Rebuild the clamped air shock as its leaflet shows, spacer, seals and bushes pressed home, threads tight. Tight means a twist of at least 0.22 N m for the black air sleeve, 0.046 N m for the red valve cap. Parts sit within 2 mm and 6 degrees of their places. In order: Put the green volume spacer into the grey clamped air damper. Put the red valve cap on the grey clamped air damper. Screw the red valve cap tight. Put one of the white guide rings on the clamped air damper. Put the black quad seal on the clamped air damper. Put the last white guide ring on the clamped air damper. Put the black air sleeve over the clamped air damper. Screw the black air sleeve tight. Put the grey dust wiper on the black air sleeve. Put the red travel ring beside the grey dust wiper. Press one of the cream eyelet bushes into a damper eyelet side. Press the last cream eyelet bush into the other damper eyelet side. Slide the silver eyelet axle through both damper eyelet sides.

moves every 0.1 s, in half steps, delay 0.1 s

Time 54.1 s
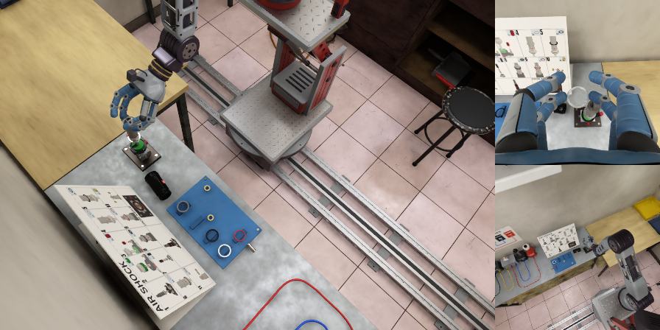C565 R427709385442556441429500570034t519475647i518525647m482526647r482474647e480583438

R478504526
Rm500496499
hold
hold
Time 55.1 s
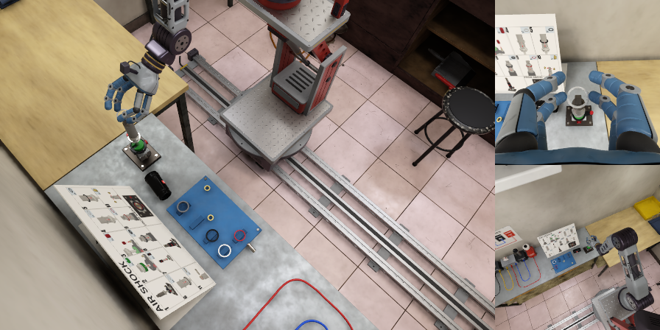C565 R423712390442556441429500570034t519475647i518525647m482526647r482474646e474584442

R500552500
R500560500
R501564498m500496499
R500568500r500504500
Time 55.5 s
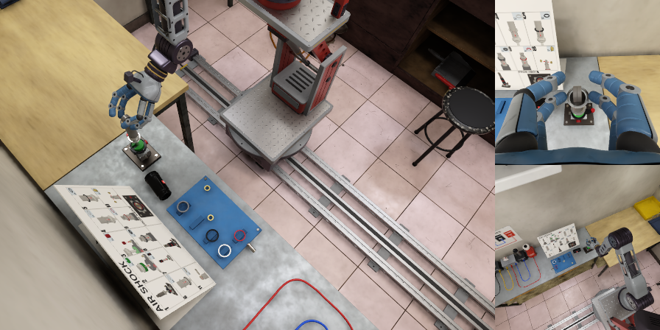C565 R423722390442556441429500570034t519475647i518525647m482526647r482474646e469593438

R500562500
R500554500
R500540500
R500530500
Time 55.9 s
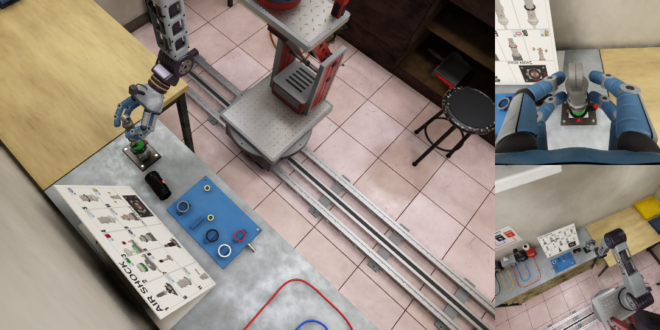C565 R423735390442556441429500570034t519475647i518525647m482526647r482474647e464605433

R500522500r500504499
R500516500
R500514500
R500512500
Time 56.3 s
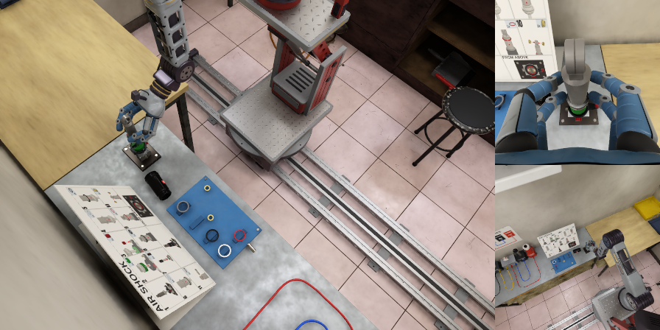C565 R423740390442556441429500570034t519475647i518525647m482526647r482474647e463610432

R500508500
hold
Rr500504498
hold
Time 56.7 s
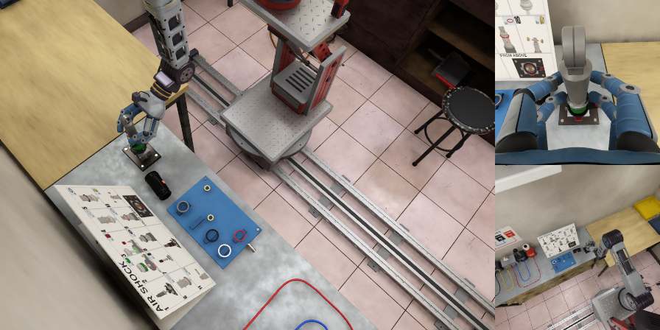C565 R423742390442556441429500570034t519475647i518525647m482526647r482474647e462612431

Rt500498500i500502500m500498499r500502498
Rt500495500i500505500m500502500r500498499
Rt500493500i500508500m500505500r500495500
Rt500494500i500506500m500506500r500494500
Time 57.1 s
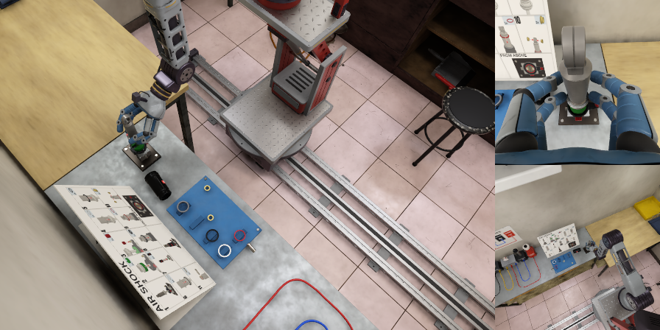C565 R423742390442556441429500570040t519472647i518528647m482527646r482473646e462612431

Rm500506500r500494501
hold
hold
hold
